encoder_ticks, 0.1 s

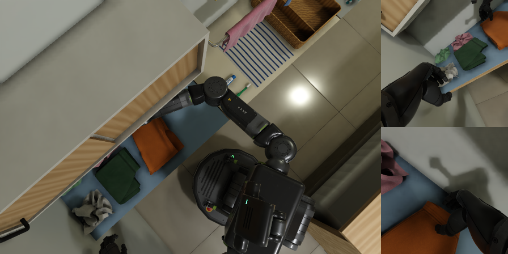R joints 88 23 -81 71 48 -80 71, 669 -144 19, -8 3 -100, 93 -37 -8, 58, tips 15 10 124, 21 83 125, 4 84 125, -13 83 122, -28 85 109. L joints 72 93 -53 122 88 -54 12, 448 360 153, 13 -5 -99, -93 34 -14, 30, tips 15 -25 124, 21 -69 125, 4 -69 125, -12 -70 122, -27 -72 109. Torso joints 186. Base. Camera 339 -58 1179, 5 -11 -99, -90 -43 0
3048,2312,1129,2857,2597,1142,2855,58,15,10,124,21,83,125,4,84,125,-13,83,122,-28,85,109,2872,3106,1444,3440,3045,1439,2190,30,15,-25,124,21,-69,125,4,-69,125,-12,-70,122,-27,-72,109,186,0,0,2048

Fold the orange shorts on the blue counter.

3047,2313,1129,2862,2596,1140,2859,48,15,16,124,21,79,125,4,80,125,-13,78,122,-28,81,109,2872,3106,1444,3440,3045,1439,2190,29,15,-25,124,21,-68,125,4,-70,125,-12,-70,122,-27,-72,109,186,0,0,2048
